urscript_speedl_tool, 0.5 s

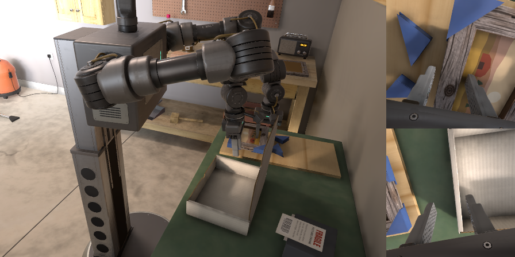R 179 563 831, 16 99 -5, -30 0 -95, 45. L 323 613 1003, 0 100 0, -96 0 29, 46. Base. Camera 1525, 2 50 86, 100 -4 0

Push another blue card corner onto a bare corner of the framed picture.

speedl(in_tool([0.000, 0.000, 0.000, 0.00, 0.00, 0.00]), a=5) # right
rq_move(150) # right
speedl(in_tool([-0.001, 0.000, -0.017, 0.00, -0.01, 0.00]), a=5) # left
rq_move(147) # left
set_base([0.000, 0.000, 0.000])
